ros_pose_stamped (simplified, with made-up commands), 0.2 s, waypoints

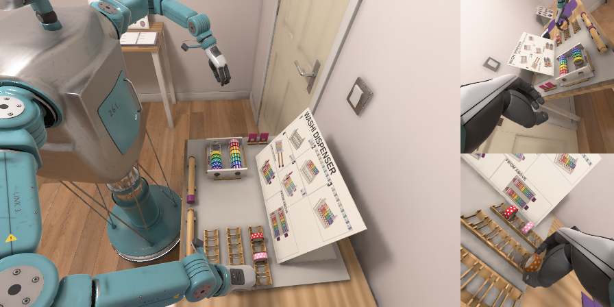R 516 -423 41, 0 0 -100, 99 12 0, 29, tips 15 16 124, 15 77 125, 7 44 74. L 430 293 215, 17 2 -99, -66 75 -9, 16, tips 16 -31 124, 24 -62 125, 6 -62 125. Base. Camera 470 -543 760, 1 63 -78, 100 2 4
right_pose: {position: {x: 0.5163, y: -0.4230, z: 0.0414}, orientation: {x: 0.664, y: 0.748, z: -0.001, w: 0.001}}
right_gripper: {position: 0.0291}
right_thumb: {thumb_x: 0.0151, thumb_y: 0.0161, thumb_z: 0.1244}
right_index: {index_x: 0.0154, index_y: 0.0767, index_z: 0.1255}
right_middle: {middle_x: 0.0066, middle_y: 0.0436, middle_z: 0.0737}
left_pose: {position: {x: 0.4303, y: 0.2933, z: 0.2152}, orientation: {x: -0.356, y: 0.931, z: -0.019, w: 0.084}}
left_gripper: {position: 0.0163}
left_thumb: {thumb_x: 0.0155, thumb_y: -0.0310, thumb_z: 0.1244}
left_index: {index_x: 0.0235, index_y: -0.0623, index_z: 0.1250}
left_middle: {middle_x: 0.0060, middle_y: -0.0623, middle_z: 0.1254}
base: {forward: 0.0000, left: 0.0000, turn_left: 0.000}

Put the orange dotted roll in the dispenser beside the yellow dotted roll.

right_pose: {position: {x: 0.5163, y: -0.4225, z: 0.0380}, orientation: {x: 0.664, y: 0.748, z: 0.000, w: 0.002}}
right_gripper: {position: 0.0255}
right_thumb: {thumb_x: 0.0150, thumb_y: 0.0194, thumb_z: 0.1239}
right_index: {index_x: 0.0154, index_y: 0.0728, index_z: 0.1254}
right_middle: {middle_x: 0.0066, middle_y: 0.0436, middle_z: 0.0733}
left_pose: {position: {x: 0.4304, y: 0.2936, z: 0.2151}, orientation: {x: -0.356, y: 0.931, z: -0.019, w: 0.084}}
left_thumb: {thumb_x: 0.0154, thumb_y: -0.0313, thumb_z: 0.1244}
left_index: {index_x: 0.0240, index_y: -0.0627, index_z: 0.1248}
left_middle: {middle_x: 0.0060, middle_y: -0.0625, middle_z: 0.1255}
base: {forward: 0.0001, left: 0.0000, turn_left: 0.000}
